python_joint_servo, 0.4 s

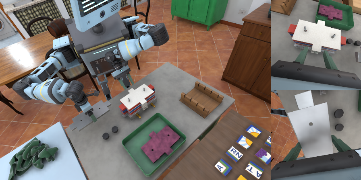R joints 120 49 -87 109 92 -94 -45, 490 -235 124, 1 0 -100, 97 25 1, 100. L joints 136 10 -105 132 68 -98 -44, 399 43 133, 61 15 -78, 24 -97 0, 52. Torso joints 391. Base. Camera 1068 -92 810, -66 17 -73, 39 91 -14
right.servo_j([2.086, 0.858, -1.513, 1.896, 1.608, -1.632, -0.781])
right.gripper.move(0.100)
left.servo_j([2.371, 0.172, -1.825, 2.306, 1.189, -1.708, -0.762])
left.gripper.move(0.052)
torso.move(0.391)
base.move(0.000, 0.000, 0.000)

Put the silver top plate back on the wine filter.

right.servo_j([2.142, 0.683, -1.461, 1.846, 1.675, -1.705, -0.648])
right.gripper.move(0.090)
left.servo_j([2.437, 0.450, -1.830, 2.440, 1.176, -1.674, -0.903])
torso.move(0.394)
